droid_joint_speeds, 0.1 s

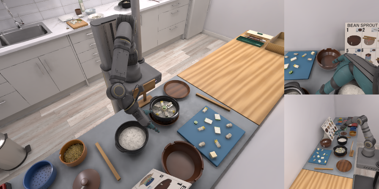R joints 23 21 -20 103 62 56 -39, 485 -166 178, 10 65 -75, 91 -36 -19, 61, tips 13 -11 103, 13 89 104, 5 37 62. Torso joints 568. Base. Camera 748 -408 727, -56 40 -72, 62 79 -5

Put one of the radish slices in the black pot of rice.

[-1.11, 0.35, -0.02, -0.39, -0.93, -0.65, 0.04, 0.25, 0.000, 0.000, 0.000, 0.000, 0.000, 0.000, 0.000, 0.000, 0.000, 0.000, 0.000, 0.000, 0.00]
